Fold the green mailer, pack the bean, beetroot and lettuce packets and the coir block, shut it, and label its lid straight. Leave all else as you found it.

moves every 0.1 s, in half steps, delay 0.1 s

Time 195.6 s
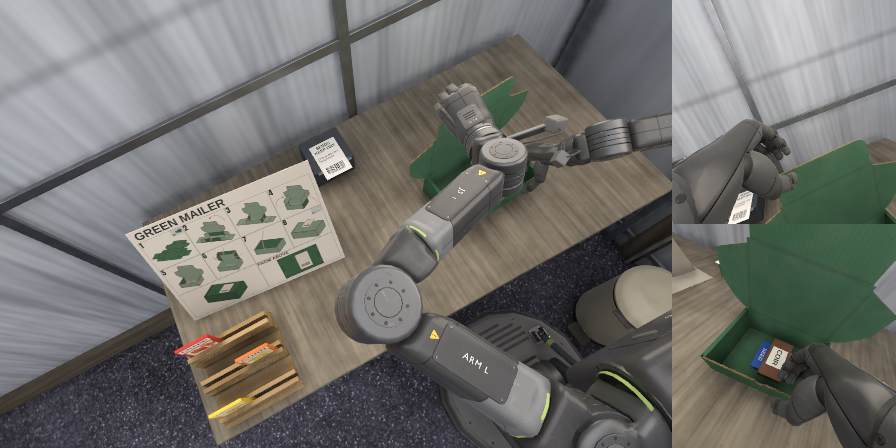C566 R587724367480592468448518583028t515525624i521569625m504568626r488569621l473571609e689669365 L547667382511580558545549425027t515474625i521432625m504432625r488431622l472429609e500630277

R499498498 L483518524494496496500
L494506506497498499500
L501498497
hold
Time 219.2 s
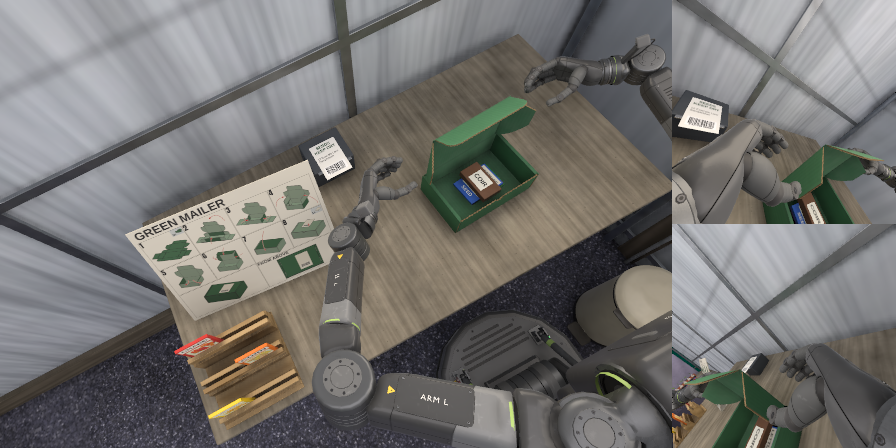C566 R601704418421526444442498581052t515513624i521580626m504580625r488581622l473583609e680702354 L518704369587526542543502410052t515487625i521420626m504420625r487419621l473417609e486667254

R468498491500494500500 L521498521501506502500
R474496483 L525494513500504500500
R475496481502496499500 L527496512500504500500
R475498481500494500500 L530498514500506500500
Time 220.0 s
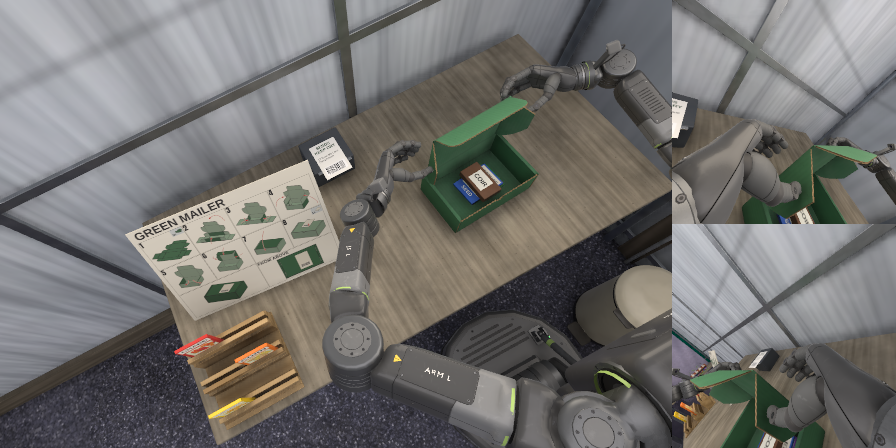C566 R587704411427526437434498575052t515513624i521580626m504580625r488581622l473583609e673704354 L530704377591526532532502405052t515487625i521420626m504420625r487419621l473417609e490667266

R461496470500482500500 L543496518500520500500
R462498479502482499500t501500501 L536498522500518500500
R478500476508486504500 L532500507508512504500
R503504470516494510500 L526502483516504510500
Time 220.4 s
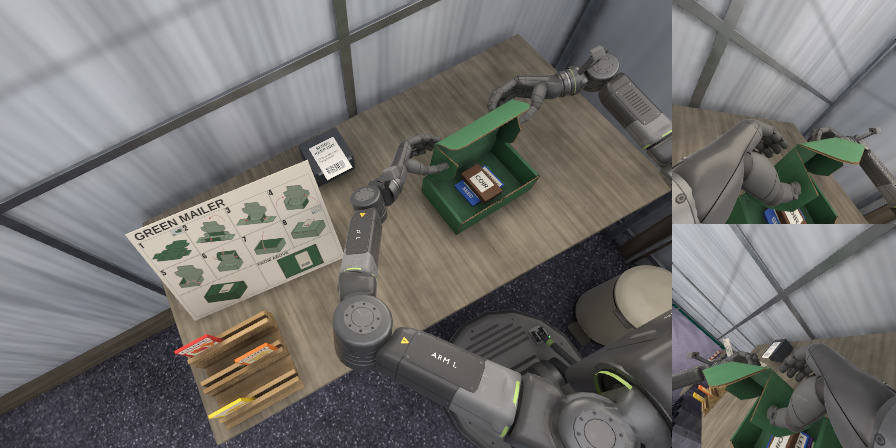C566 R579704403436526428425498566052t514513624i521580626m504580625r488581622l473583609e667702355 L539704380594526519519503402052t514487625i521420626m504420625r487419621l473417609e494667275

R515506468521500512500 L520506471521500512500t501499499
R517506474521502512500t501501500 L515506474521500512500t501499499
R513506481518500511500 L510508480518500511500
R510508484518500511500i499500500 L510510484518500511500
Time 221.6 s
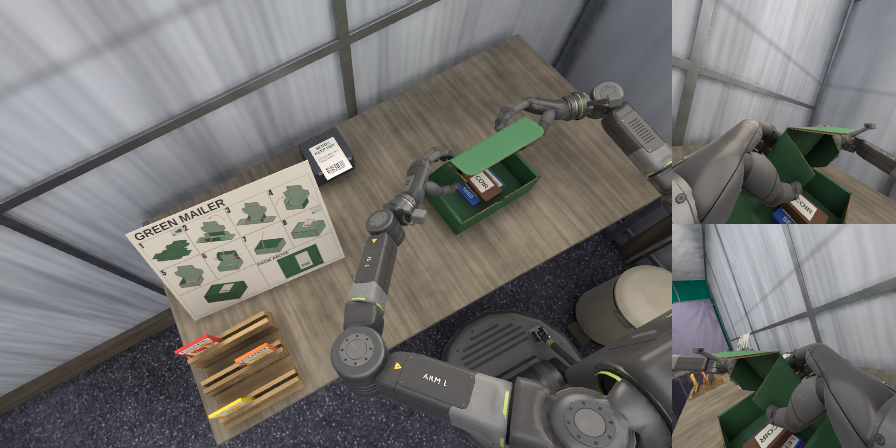C566 R584711392430538439429457555053t516513624i521582626m504580625r488581622l473583609e673716344 L547711371587538531512544411053t516487625i521418625m504420625r487419621l473417609e492682263

R506514486518500511500t498502500i500496500 L510514486520500510500i500504500
R506514487520500510500 L509516489518500511500t499499500
R506516487518500511500 L507516489518500511500
R506516487518500511500 L507516489518500511500i500504500
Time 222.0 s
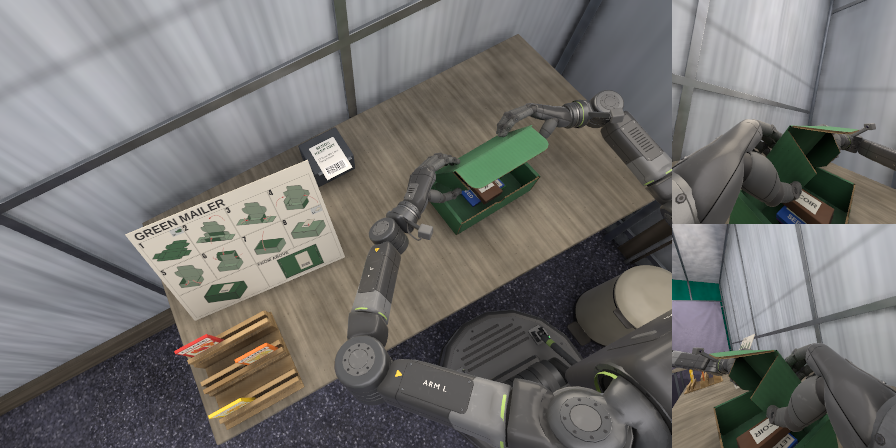C566 R585714390427540445433444548052t515513624i521581625m504580625r488581622l473583609e673719340 L548714369584540536508557418053t516487625i521419625m504420625r487419621l473417609e494689260

R505516490518500511500i499497500 L507516489518500511500
R505516490518500511500 L508516491518500511500t498498499
R505518490518500511500 L506518492518500511500
R506516492518500511500 L506518492518500511500i499503500
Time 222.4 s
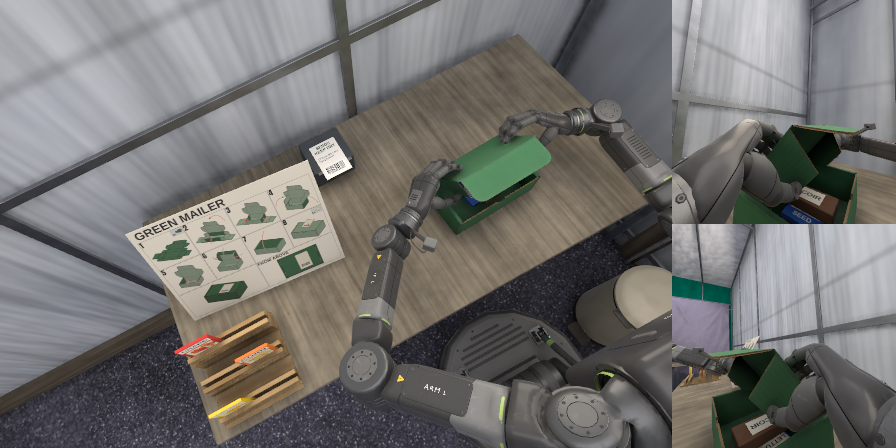C566 R586718388424541450438433540052t515513624i521580626m504580625r488581622l473583609e673722337 L549718367581542542503568426053t515487625i522420625m504420625r487419621l473417609e496694258

R519508507513500506500 L504512494513500506500t499498500
R536496522t499501500
R546482527499504498500e529486512
R542472518497510497500e540494500 L503500501500500500500t500499500
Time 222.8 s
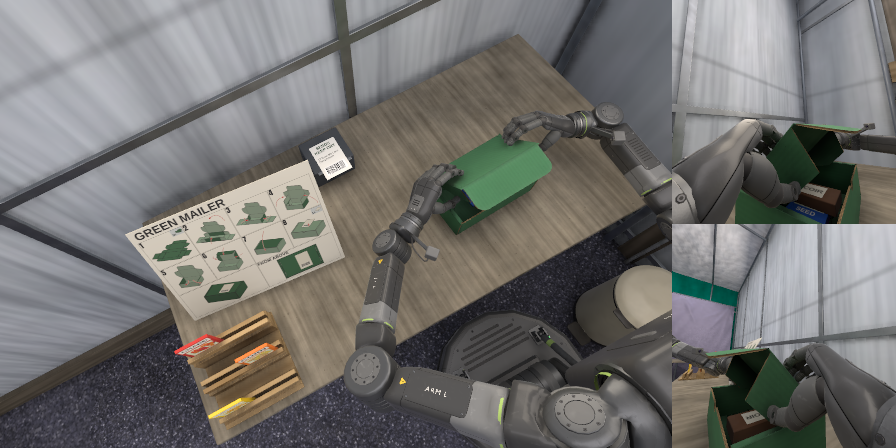C566 R590720390422542454441427534051t514514624i520579626m504580625r488581622l473583609e673722337 L549720366579542545499574433052t514486624i521419625m504420625r487419621l473417609e497697257

R535462506492518494500t501500500i501501500 L502500499
R532456494489526491500t501499500i501502500
R527450487489530491500
R527448485489532491500
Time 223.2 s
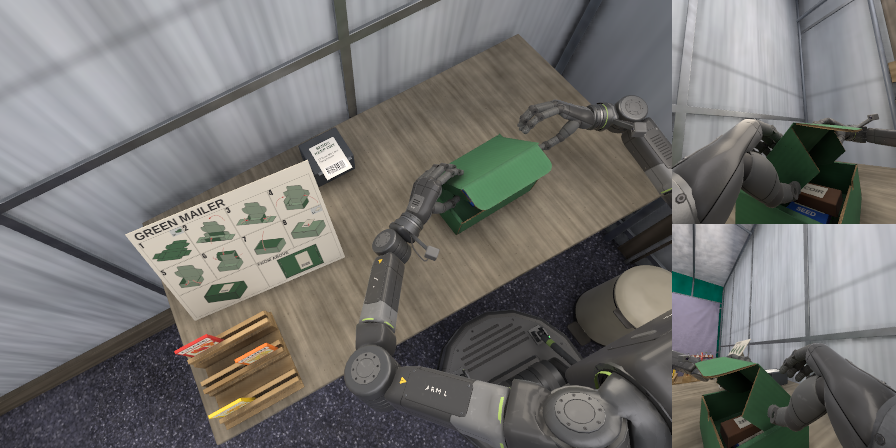C566 R598712392418544464443432547051t514514624i521579625m504580625r488581622l473583609e687723332 L549720366579542546499574433052t515486624i521419625m504420625r487419621l473417609e497698257

R525448486487532492500 Li500504500
R525448486487530492500
R525448486486530490500 Lt500499501
R523448486487530492500e578454496
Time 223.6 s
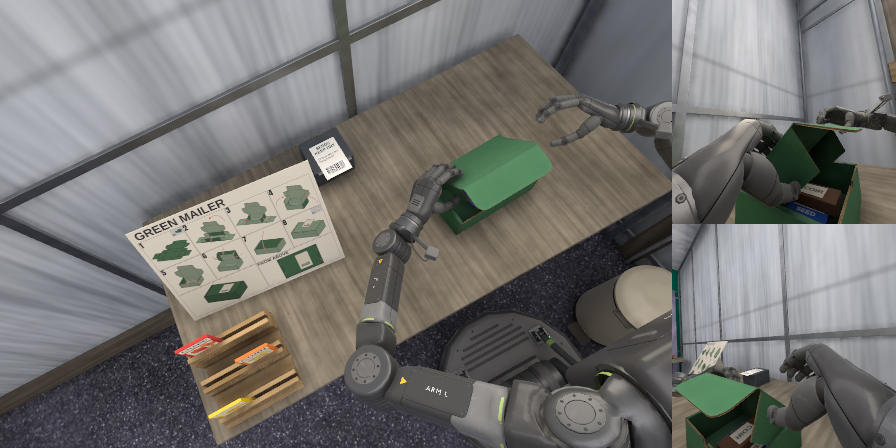C566 R603703390415547477450440563051t515513624i521580625m504580625r488581622l473583609e697721327 L549720366579542545500574433052t514486624i521419625m504420625r487419621l473417609e497697257

R515464489492520494500
R506484494
Lt501500500
hold
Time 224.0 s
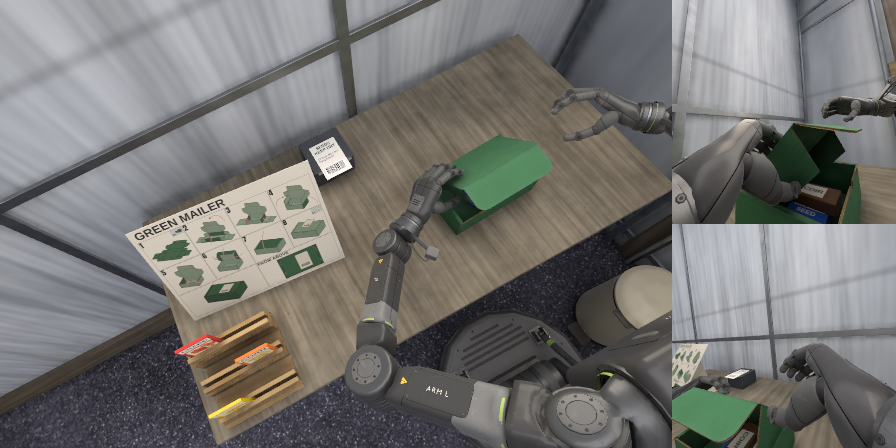C566 R606696389414550487457446573051t515513624i521580625m504580625r488581622l473583609e709714327 L550720366579542545499574433051t514486625i521420625m504420625r487419621l473417609e498697257

Lt501500499
hold
hold
R501496497
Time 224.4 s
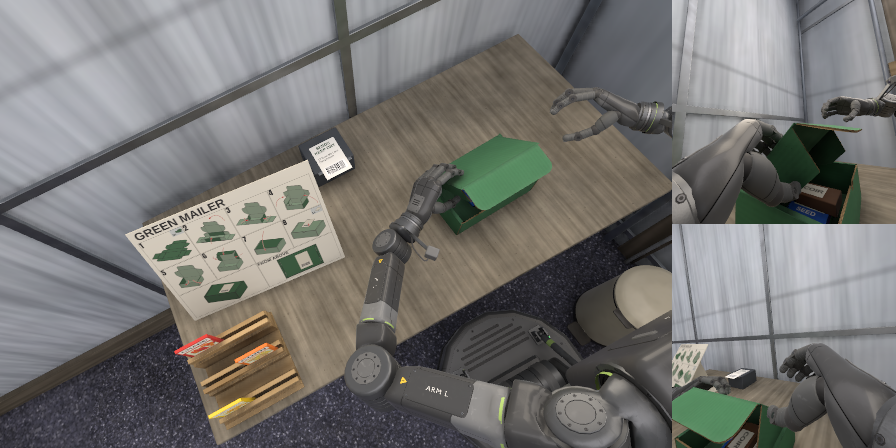C566 R606696389414550487457446573051t515513624i521580625m504580625r488581622l473583609e709715327 L549720366579542545499574433052t515487624i521420625m504420625r487419621l473417609e498697257

hold
hold
hold
R484496469499508490500
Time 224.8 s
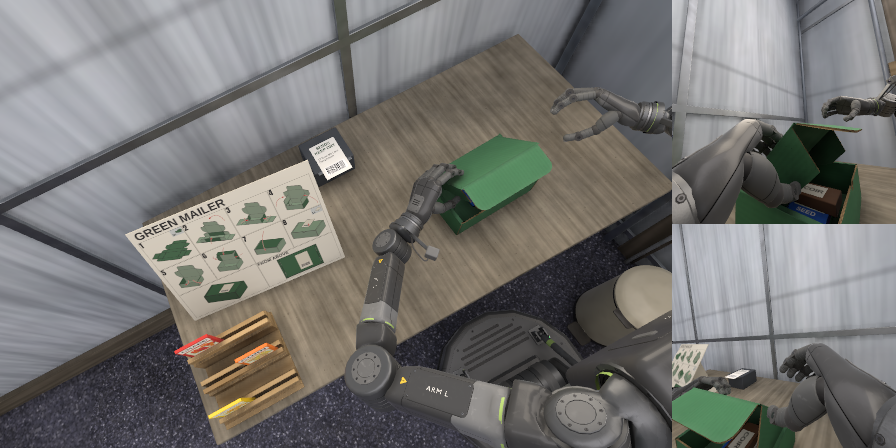C566 R606696389414550487457446573051t515513624i521580625m504580625r488581622l473583609e709714327 L549720366579542545499574433052t515487624i521420625m504420625r487419621l473417609e498697257

R467494441500514479500e516484505
R450494430501514477500e481510506
R436496438501514477500
R424498447502512479500
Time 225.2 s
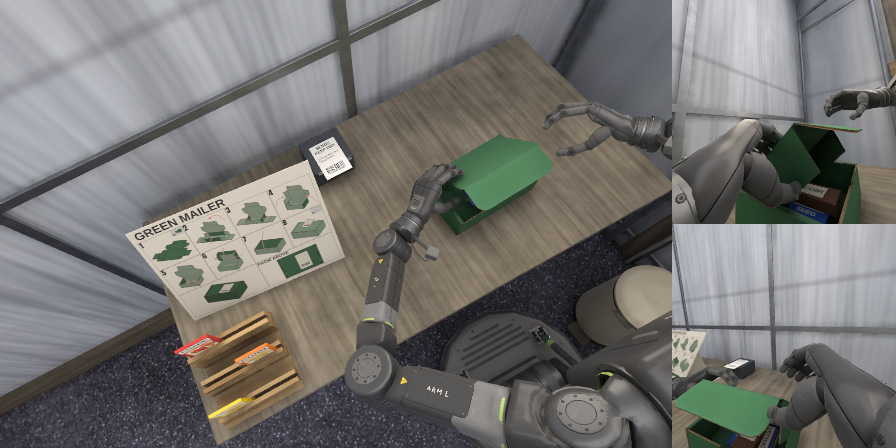C566 R599696378421561493457452576051t515513624i521580625m504580625r488581622l473583609e709714328 L550720366579542545499574433052t515487624i521420625m504420625r487419621l473417609e498697257

R415498451502510480500
R412500455501510483500 Lt500499501
R412500455501508483500
R414502454503508482500 Li499504500
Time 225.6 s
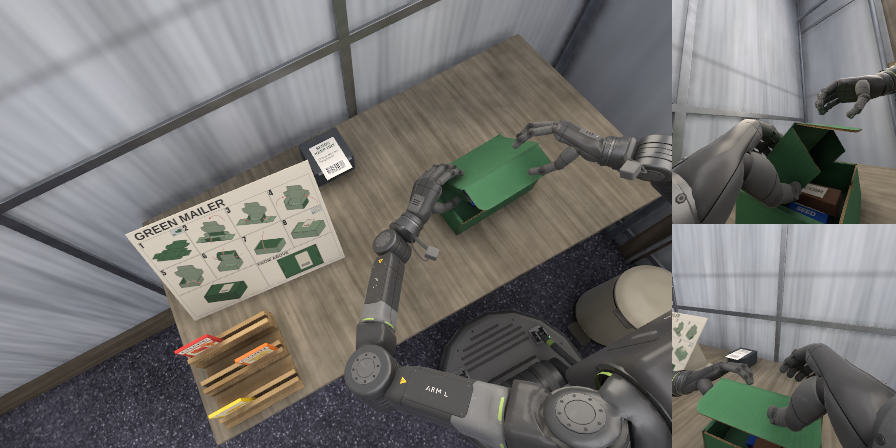C566 R581696368430571499456458579051t515513624i521580625m504580625r488581622l473583609e688722332 L549720366579542545499574433052t515487625i521420626m504420625r487419621l473417609e498697257

R414506454503508482500
R422514460501506485500
R430522466500504487500e428496504
R456528480499502492500e467498502 Lt500499499
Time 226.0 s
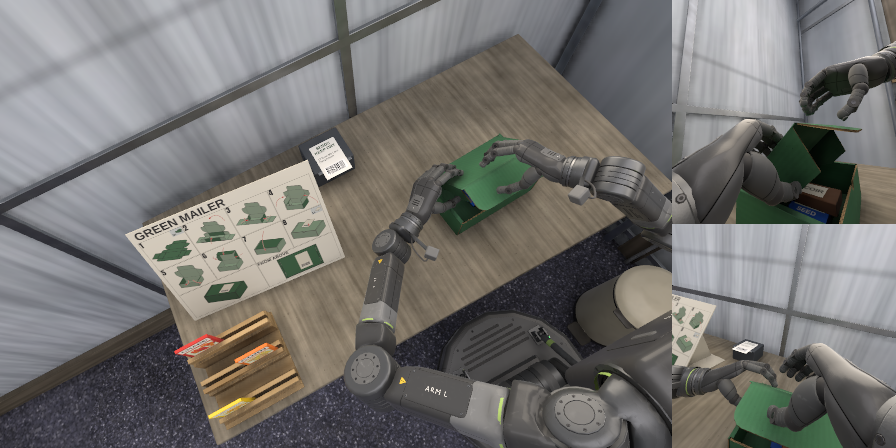C566 R562700358440580503455463581051t515513624i521580625m504580625r488581622l473583609e661724334 L549720366579542545499574433052t515487625i520420626m504420625r487419621l473417609e498697257

R485530492e498504494 L502498499
R502528499e515510489 L484496490i500503499
R504522501 L462494481
R504514499 L450494480499500503500
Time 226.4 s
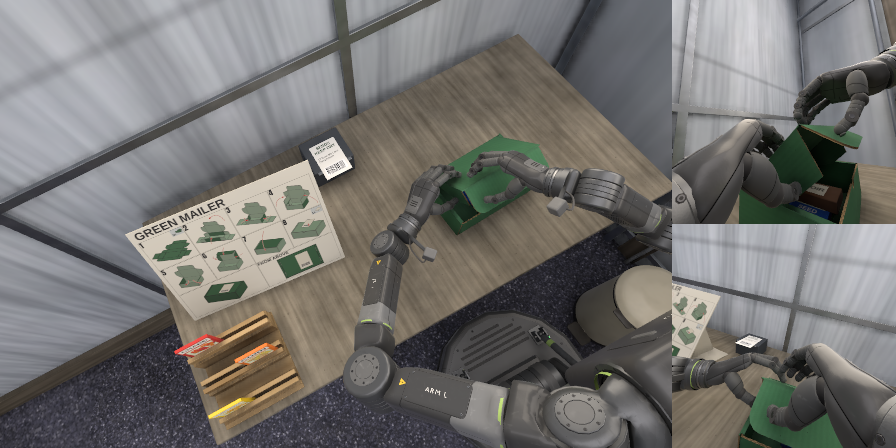C566 R560705357441581503455463581051t516514624i521580625m504580625r488581622l473583609e661725333 L547720365579542545499574433051t515487624i520422625m504420625r487419621l473417609e497697257

L452494488498500507500t499498500i501498500
R502500499 L459498505492502515500t500499500i501497500
L465502522488504523500t500501500
Rt499499501 L470504537484504530500
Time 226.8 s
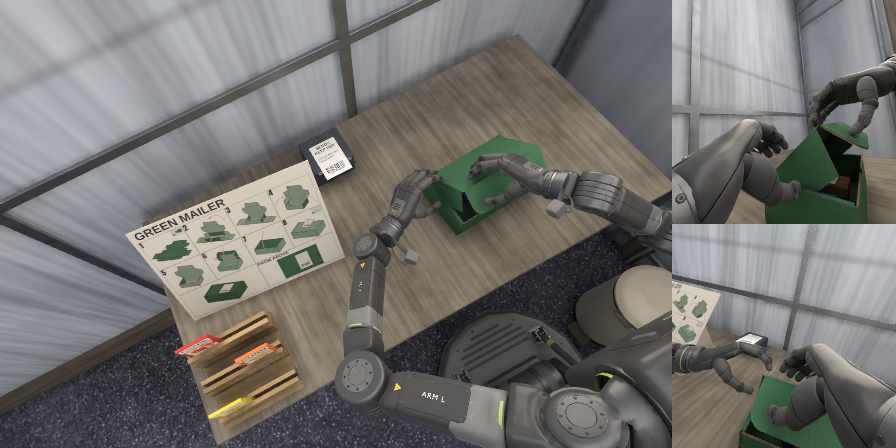C566 R560706357441581503455464581051t515514624i521580625m504580625r488581622l473583609e662725332 L536721364575551542492570429051t515486624i521421625m504420625r487419621l473417609e493689257

L472508543483506533500
Rt499499500 L474508544484506535500
L476510543482504535500
Rt499499500 L486518542482504535500
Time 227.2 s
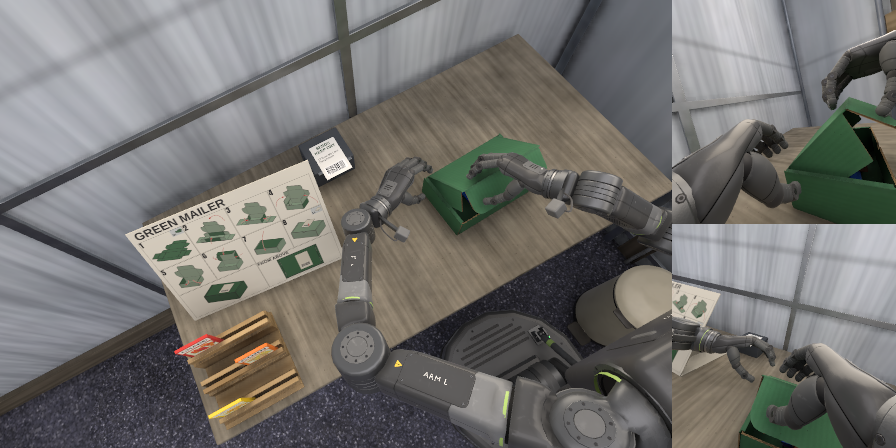C566 R560706357441581503455464581051t515513625i521580625m504580625r488581622l473583609e662725332 L530724372564570533475559423052t515487624i521420625m504420625r487419621l473417609e493682265

L498528540482504535500
L513536534483504533500
L522538529486504530500
Rt498499500 L526536517490502522500
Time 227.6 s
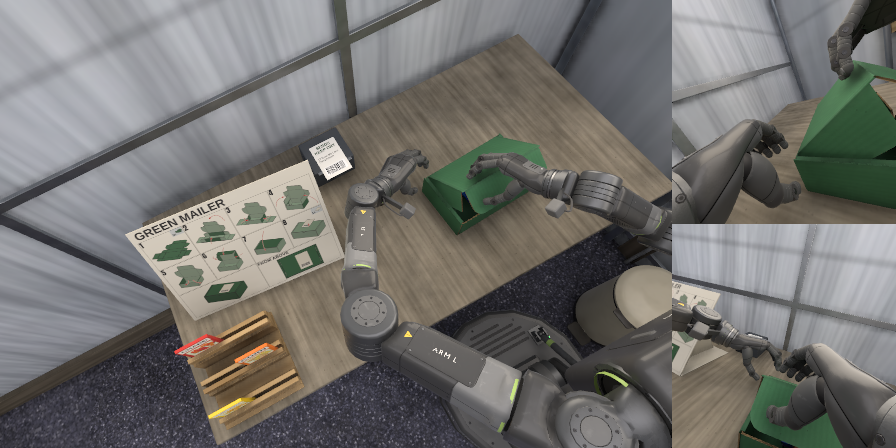C566 R560706357441581503455464581052t515513625i521580625m504580625r488581622l473583609e662725332 L529731380546586521461541417052t515487624i521420625m504420625r487419621l473417609e496673278

Rt498499499 L527526506496500514500
R500504500503500501500 L525516494498500507500
R499512503505500503500 L522506489
R498520507505500503500t499500500 L514500491
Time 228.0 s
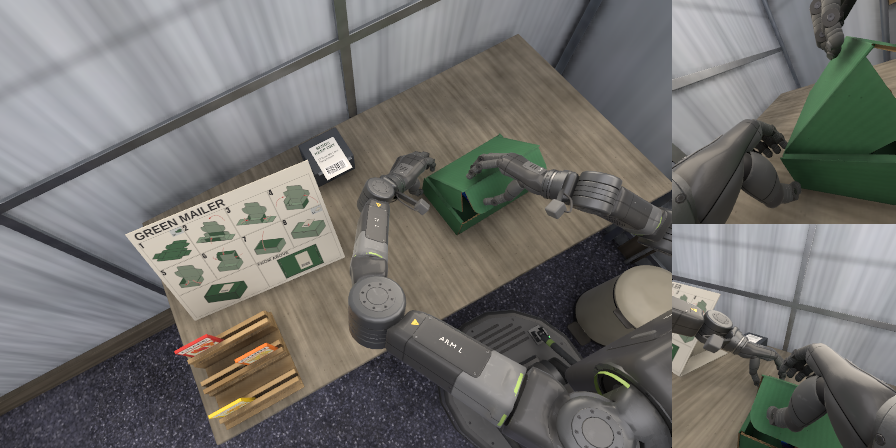C566 R559707358440580505455462581053t515512624i521580625m504580625r488581622l473583609e663726331 L534737380538591518457534416052t515487624i521420625m504420625r487419621l473417609e499671282

R495522512505500503500t499500500
R493520517508500504500t499501500
R493518517508500504500
R492516515506500504500t498502500 Li500500501
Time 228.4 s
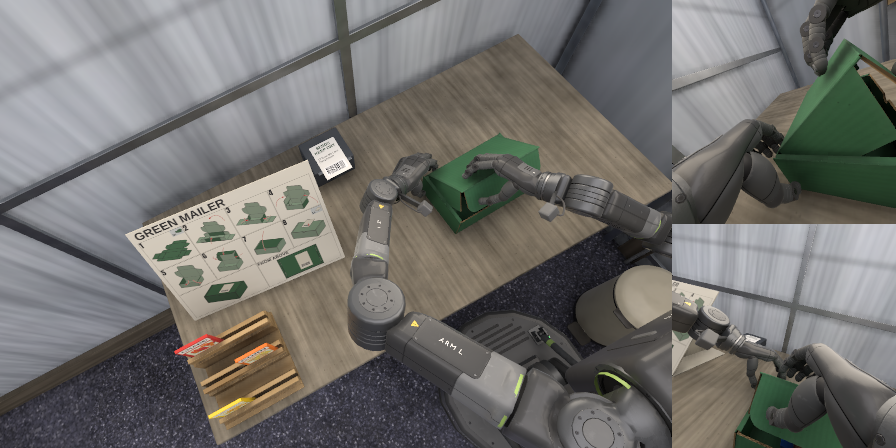C566 R558711360439579507456458579053t515512624i521580625m504580625r488581622l473583609e665727330 L535737380538591518457534416052t515487624i521420625m504420625r487419621l473417609e499671282

R494512514506500504500t498502500
R498512507513500506500
R503514497523502512500t498503500
R507524489526502515500 Li500501500
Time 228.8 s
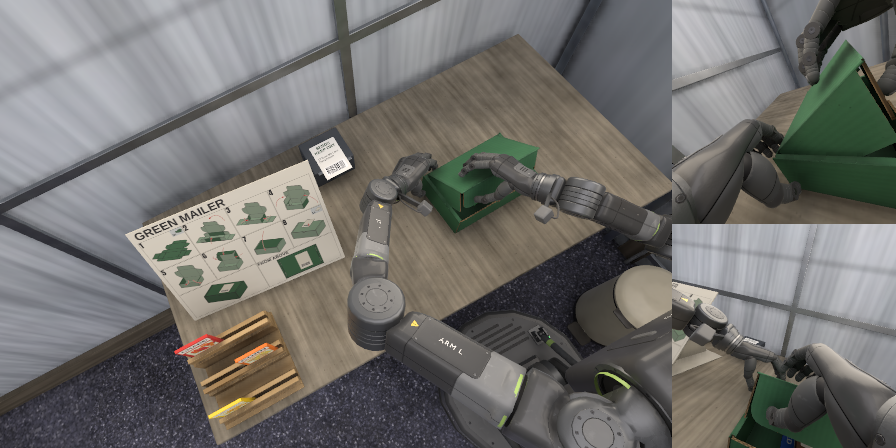C566 R557714362435574514458449575053t516512624i521580625m504580625r488581622l473583609e667729326 L535737380538591518457534416052t515487624i521419626m504420625r487419621l473417609e499671282

R510532486526500515500
R512534484526500515500t497503500
R511532482525500513500
R508520485507502502500
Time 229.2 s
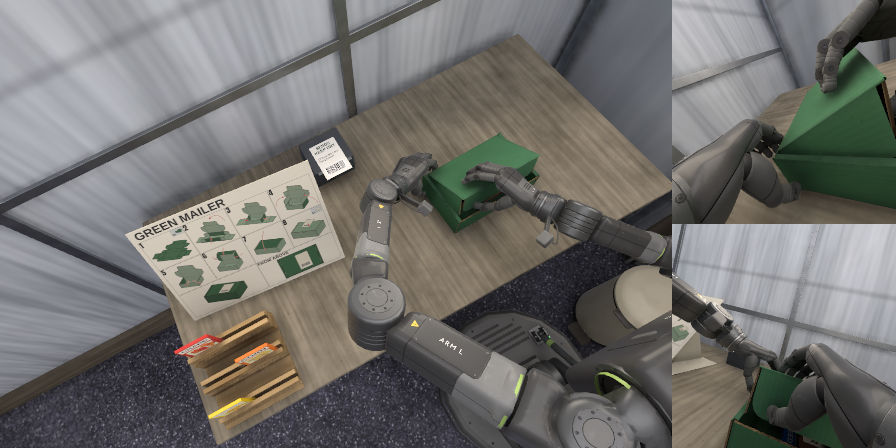C566 R559720359428564527464433565051t515514624i521580625m504580625r488581622l473583609e674734313 L535737380538591518457534416053t515487624i521419626m504420625r487419621l473417609e499671282

R504508492484502488500e494494521
R501500496472504479500e479484547
R501500496469504476500t499503500r500497500 Li501502499
R499500496469504474500m499498500r500496500
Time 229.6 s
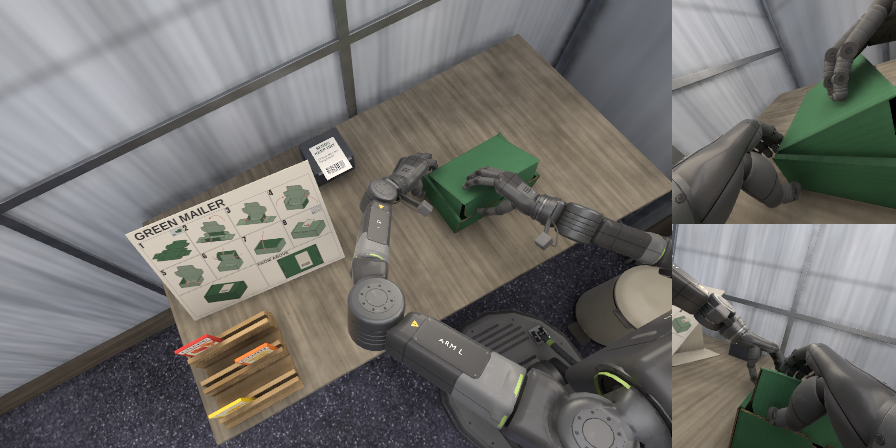C566 R559722358437575518459448575052t513514624i521580625m504581625r488583622l473583609e671732319 L535737380538591518457534416052t515487624i521419625m504420625r487419621l473417609e499671282

R501502496471504474500t501501500
R501502496482502483500t502499500r500496500
R501500497491502492500t502498500r499496500
R503500497
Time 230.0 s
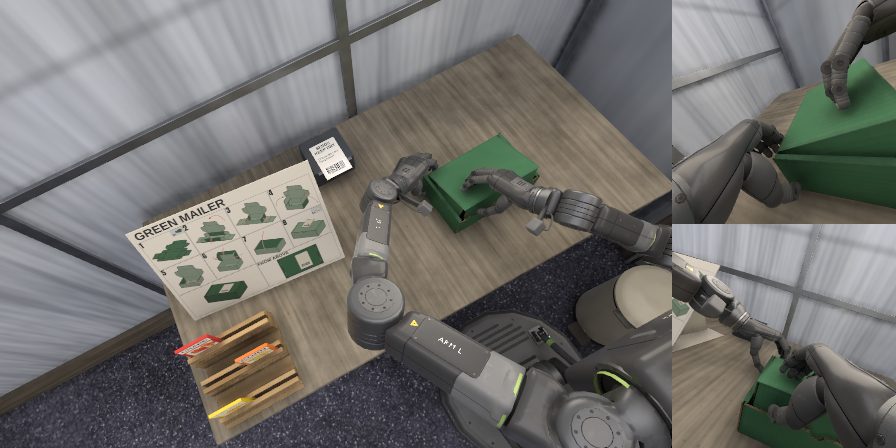C566 R559722357447585508455464582050t514515624i521580625m504580625r488583622l473583609e665730324 L535737380538591518457534416052t515487624i521420625m504420625r487419621l473417609e499671282

Rr499495500
Li500501501
R502500499m501500500
Rr500494500
L504496499
Li500499500
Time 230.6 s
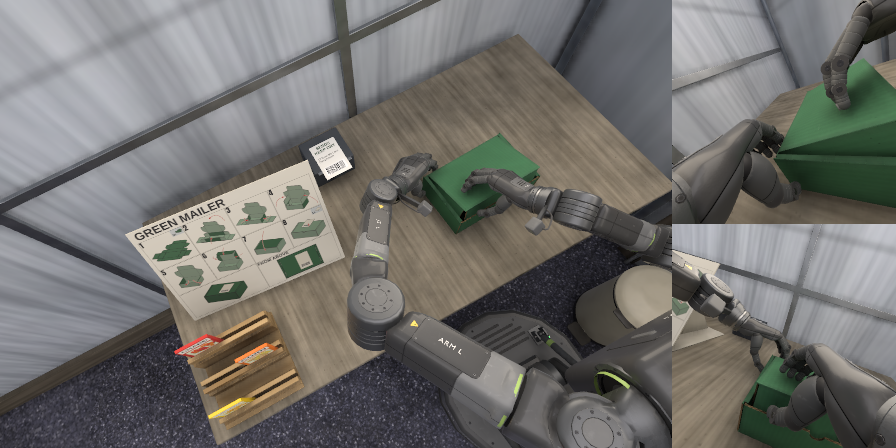C566 R559722357448585508455465582051t515513624i521580625m504580625r487582622l473583609e664730324 L535737380538591518457534416052t515487624i521421626m504420625r487419621l473417609e499671282

Rr500494499
hold
hold
hold
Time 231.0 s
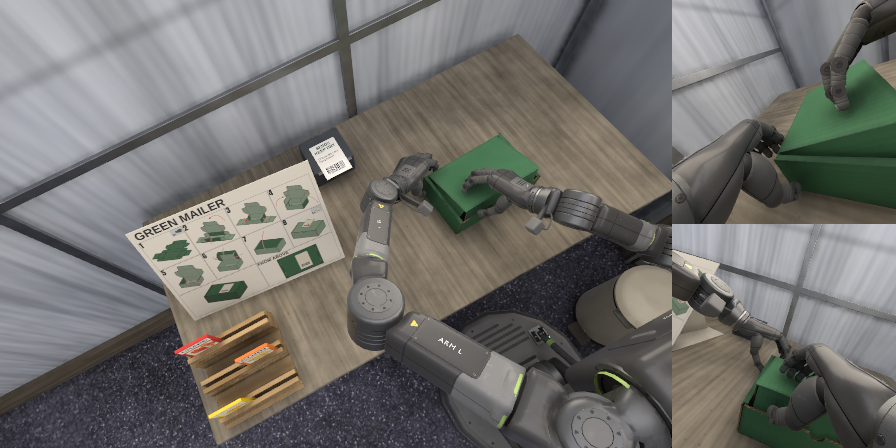C566 R559722357448585508455465582051t515513624i521580625m504580625r488580622l473583609e664730324 L535737380538591518457534416052t515487624i521420626m504420625r487419621l473417609e499671282

R501506497491500490500
R501512496481500479500r500496500e475478540 L499494498
R499512498476500472500e470464558 L487478500
R500512500478502471500r500497500e469458560 L473460500
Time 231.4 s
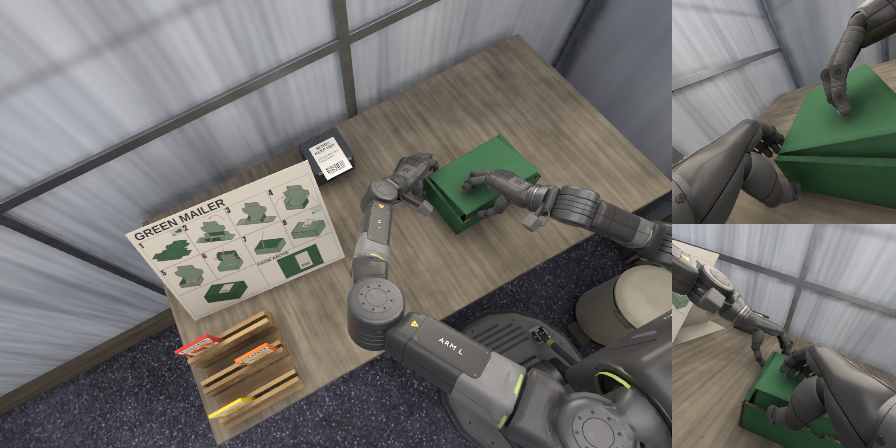C566 R559724356456590500452476584051t515513624i521580625m504580625r488580621l473583609e660726331 L535736380538591518457534416052t515487624i521420626m504420625r487419621l473417609e498670282

R499510498481502474500e472462549 L463442491
R499510498486502481500e477472533 L463434476
R500508500493500490500r499498500e487488512 L465428463502500499500
Rr499499500 L468430453504498499500
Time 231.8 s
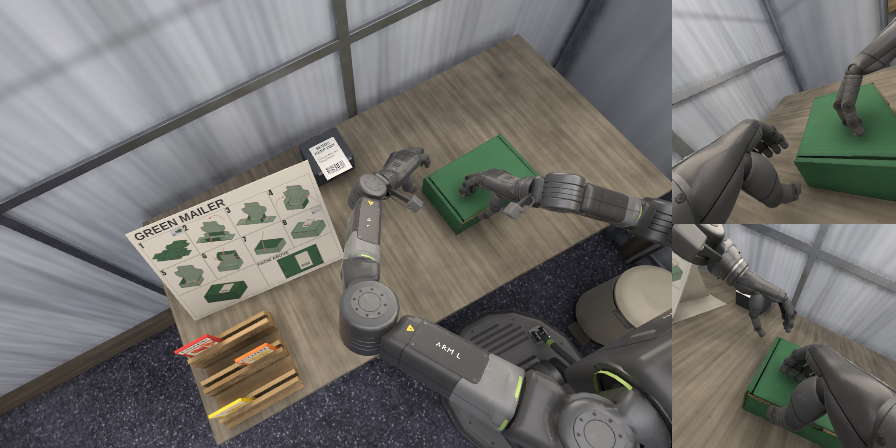C566 R559726356471595490450493587051t515513624i521580625m504580625r488579621l473583609e656721337 L528726378538591518457534416052t515487624i521420626m504420625r487419621l473417609e495664278

R503488497 L482446445508492499500
R504468499e495480523 L501460437514484498500
R502444499506500500500r500501500e490462541 L514472431520480498500
R501436497513500500500r501502500e484462536 L519480429524478497500
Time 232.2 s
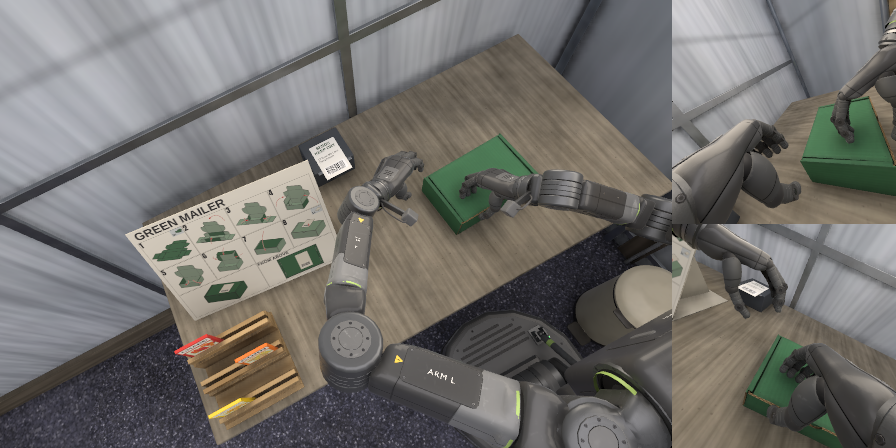C566 R559725356472595489450495587051t515513624i521580625m504580625r487578621l473583609e655719339 L524715367537589526463540416052t515487624i521420626m504420625r487419621l473417609e488657263

R501454497511502501500 L525484427526478496500
L525484427524478497500
Rr500501500 L522486436520480498500
L521488447518484498500
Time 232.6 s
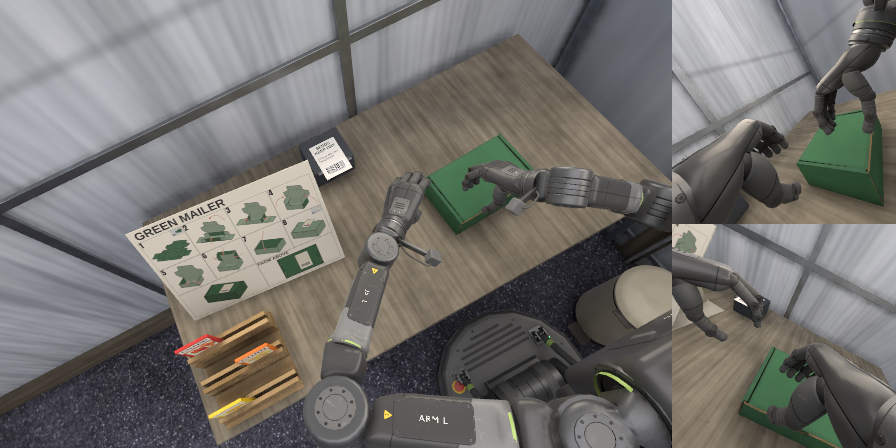C566 R559716356473596495451490586051t515513624i521580625m504580625r488580621l473583609e652714344 L527711353533582547477556420052t515487624i521420626m504420625r487419621l473417609e484663240

L517490455516486497500
L510492472510492499500
hold
hold
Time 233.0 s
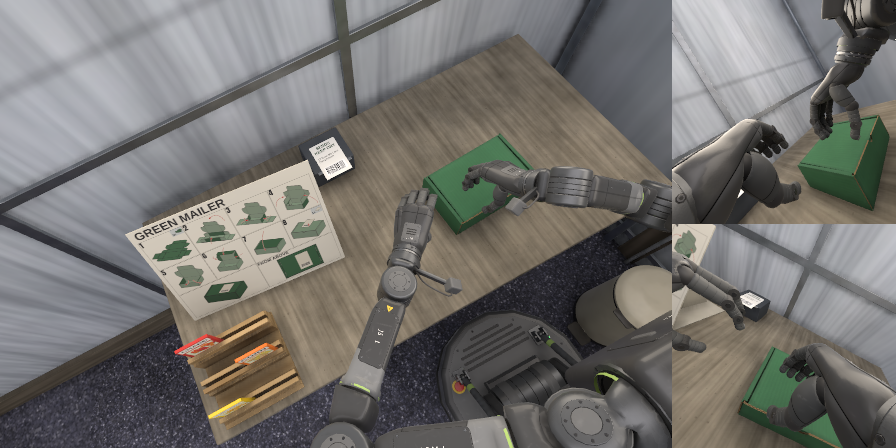C566 R559716356472596495451490586051t515513624i521580625m504580625r488581621l473583609e652714344 L530709344528575559486564425052t515487624i521420626m504420625r487419621l473417609e486671227

hold
hold
hold
hold
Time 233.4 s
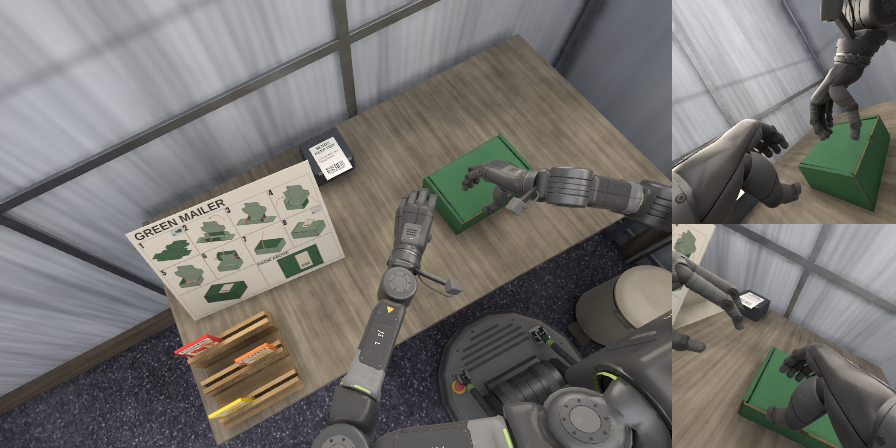C566 R559716356472596495451490586051t515513624i521580625m504580625r488581621l473583609e652714344 L530709344529575559486564425052t515487624i521420626m504420625r487419621l473417609e486671227

R504498501
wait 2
R502498499
hold
Li500499500
Lt500506501i500492501m500496500r500506499l500501500
Lt500515501i501485501m501487501r501526487l502517498
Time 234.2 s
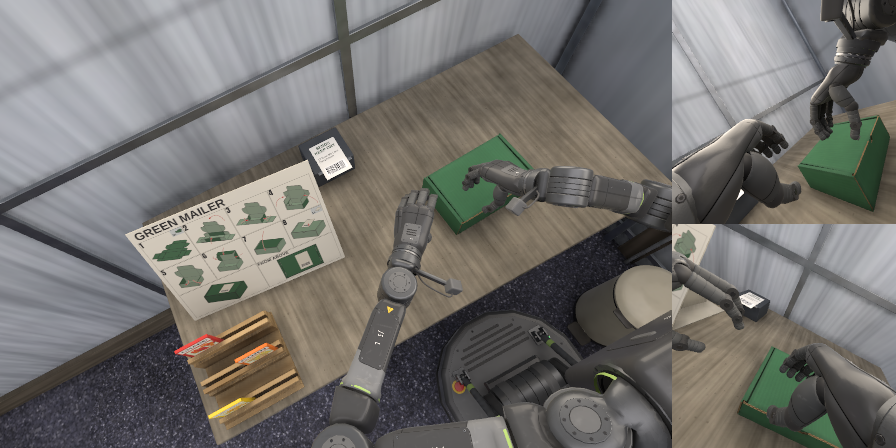C566 R560716356472596495451490586051t515513624i521580625m504580625r488581621l473583609e652714344 L530709344529575559486564425053t515487624i521419626m504420625r487419621l473417609e486671227

Lt500521500i502478499m502479501r502538468l506538483
Lt500519498i502485498m502479499r502532452l506542461
Li502490498m502486499l503526457
Li501497499l501507471
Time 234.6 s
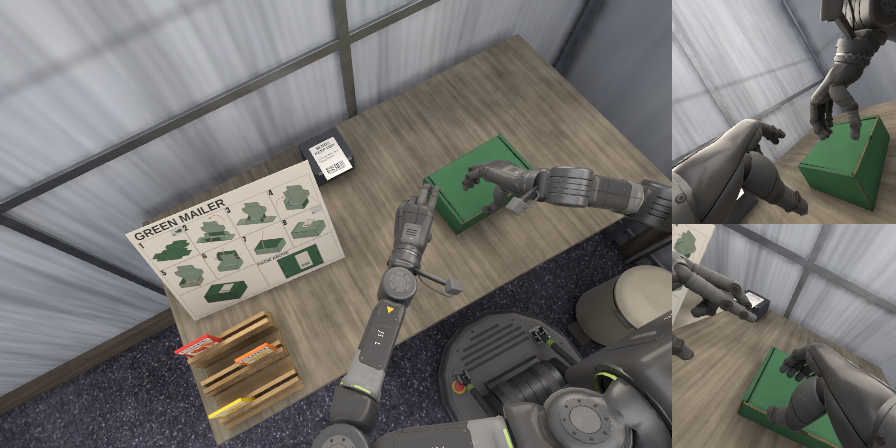C566 R560716356472596495451490586051t515513624i521580625m504580625r488581621l473583609e652714344 L530709344529575559486564425096t515509624i523398626m506397626r489460581l478461582e486671227

Lr501500495
Lr501500498l500498495
R509498508500490500500t500506500i500494500m500494500r500495500l500495500 L488502510503492501500t500491502i500506501m500506500r500499495l500499496
R522496522502476499500t500511500i500489500m500489500r500489500l500490500 L464508526510480505500t500485501i500512501m500511500
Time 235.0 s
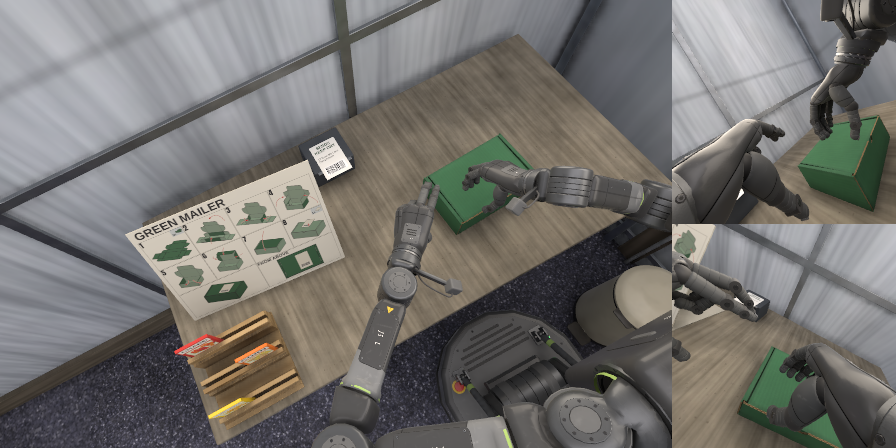C566 R560716356473596495450490586051t515513624i521580625m504580625r488581621l473583609e652714344 L530709344529575559486565425096t515512623i524395625m507394626r490460570l478461562e486671227

R534494535504468501500t500512500i500488500m500488500r500488500l500489500 L445514539514470506500t500485501i500511500m500511500
R537494538505464503500t500511500i500487500m500488500r500488500l500489500 L438516543515466508500t500490500m500511500e512552511
R537494538504464501500t500510500i500487500m500488500r500488500l500489500 L437514545515466508500t500490500i500507499m500512500e512550519
R536494539504464501500t500510500i500491500m500489500r500489500l500488500 L439514545517468507500t500488500i500511500m500512500e514550525
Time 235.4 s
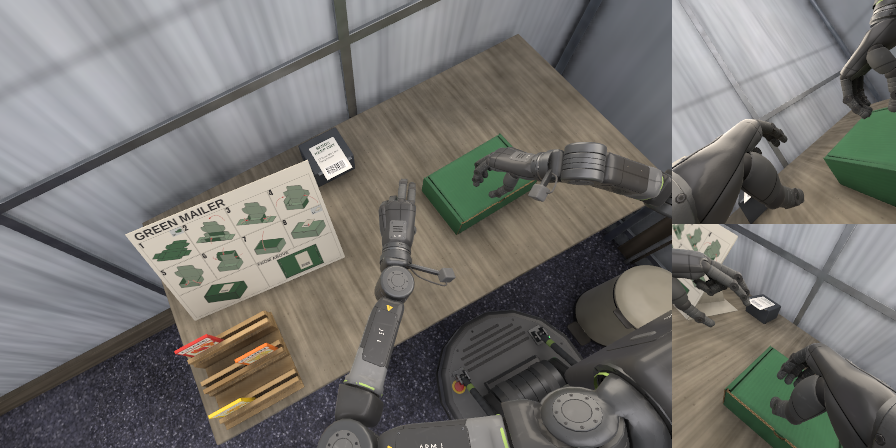C566 R566715363474596492432488572023t515527624i521565626m504565625r488566622l473569609e663712348 L517712353512570571498571430072t515495625i524408625m506408625r490460566l478461560e488680228

R536492539503464501500t500509500i500494500m500495500r500495500l500494500 L437516545517466507500t500488500i500512500m500512500e519554527
R534494535503464501500t500504500m500497500r500496500l500495500 L439516545517466507500t500490500i500512500m500512500e521554533
R535494537505462503500t500500499 L439516547515466508500t500499500i500501500m500502500e525556538
R535496537505464503500t500504498i499496498m500497499 L441516546515466508500t501489498i499506499m500506498r500500498l501500498e527554544
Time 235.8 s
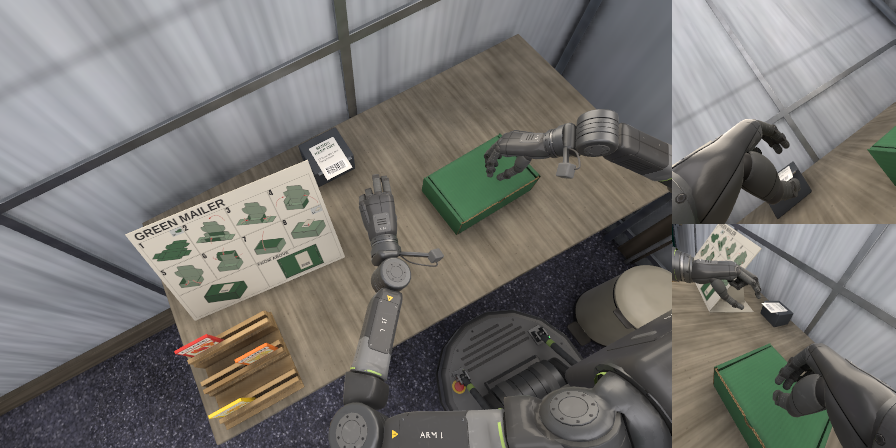C566 R573715371477596487415486551007t515536624i521557626m504557626r488558622l473560610e674707352 L503715363490561579511579440044t515482625i524422625m506423626r490460566l478461560e492691234

R535492537503464501500t500502500i500499500m500499500 L439514545515466508500t500499500i500504500m500504500r501500500l501500500
R537494537503464501500t500503500i500498500m500499500 L439516545515468508500t500494499m500505499l501500500
R537494537504464501500t501505498i500497499m500499499 L443522544515470508500t501485497i500509499m500509498r500500498l500499498
R534494535504464501500t500500501i500501500m500501500 L454532540515476508500t500499500i500501500m500501500r499500500l500500501
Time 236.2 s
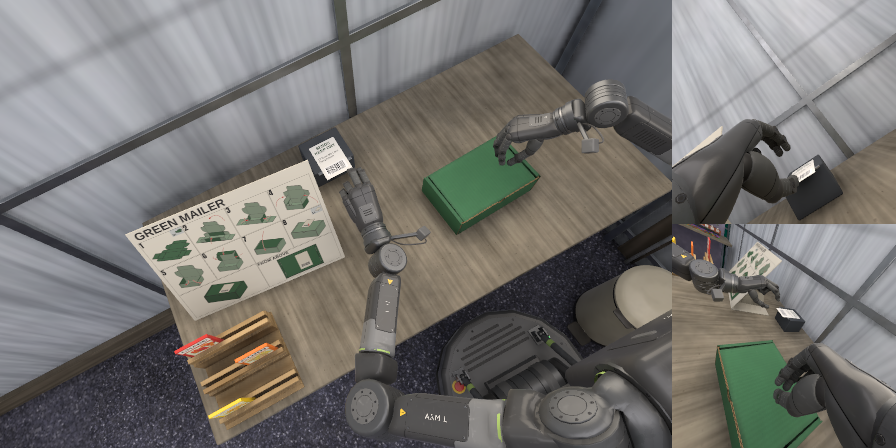C566 R580714379479596484405484527002t515538624i521555626m504556625r488557622l473559610e679702354 L488719372469552580519586452035t515477624i524427625m506427625r491460566l479461559e498702244

R534494535504462501500 L465546536513484506500t500505501m500498501l500500501e537534555
R534492535505462503500 L478558530510492505500r500500502e532524553
R534494535504464501500t500499500 L488550523508498504500
R532494536504464501500 L499524509
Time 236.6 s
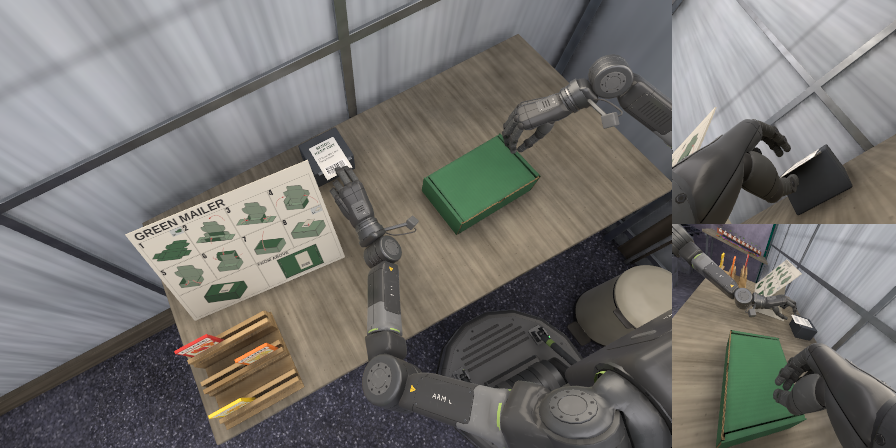C566 R587713387483597482402482500004t515538625i521556625m504557625r488557622l473559610e679698357 L481729380459543580520590462036t515478624i524427625m506427625r490460566l479461560e506710255

R534494535504462501500 L500502500
R534494533504464501500
R534492533506464500500
R532494534506464500500
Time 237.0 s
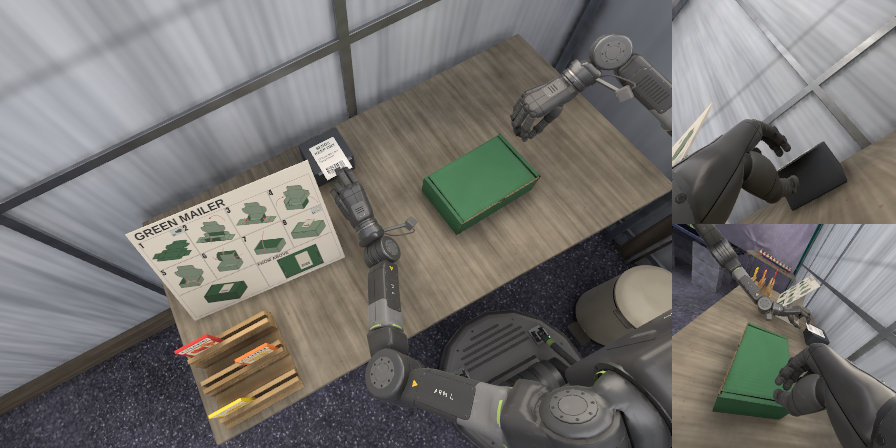C566 R594712394487597481405482474004t515537624i521556625m504557625r488557622l473559610e675692360 L481731381459542581519591462037t515479624i524427625m506427625r490460566l479461560e507711257

R526494528504470501500
R514496512
R504498501500496500500
R501498497
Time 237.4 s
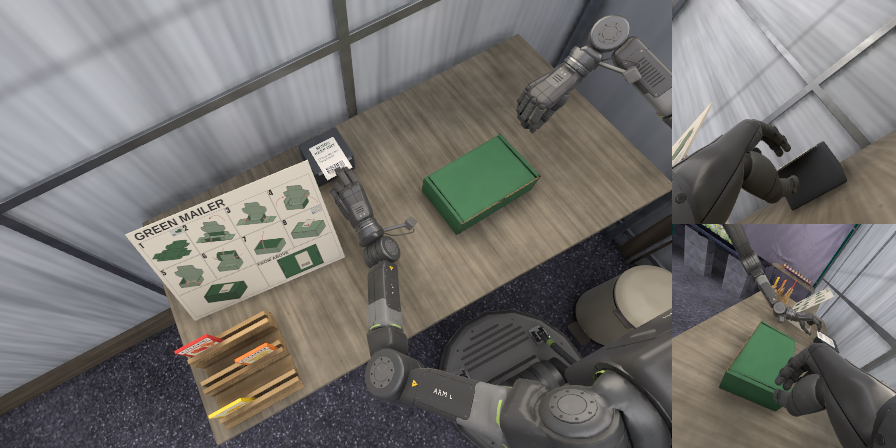C566 R598711399490598481411482458004t515537624i521556625m504557625r488557622l473559610e670687363 L481731381459542581520591462037t515479624i524427625m506427625r490460566l479461560e507711257

hold
hold
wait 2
R499498496
hold
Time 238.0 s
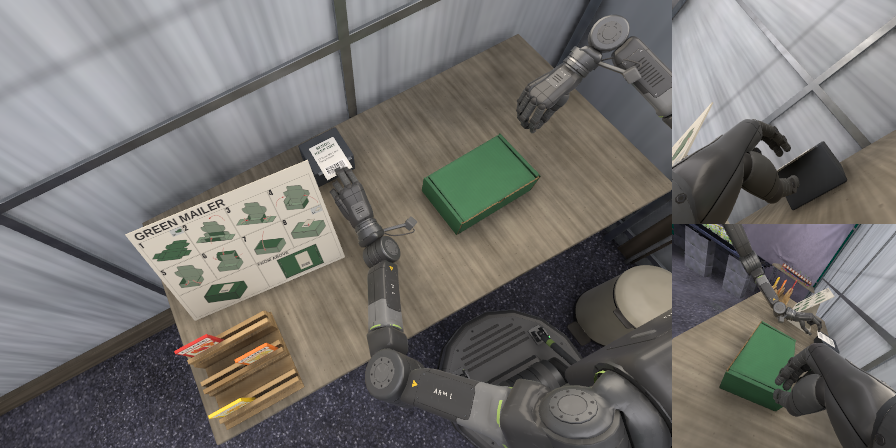C566 R598711399490598481411482458004t515537624i521556625m504557625r488557622l473559610e669687363 L481731381459542581519591462037t515479624i524427625m506427625r490460566l479461560e507711257

R501498497
hold
hold
L494498513
L487498525
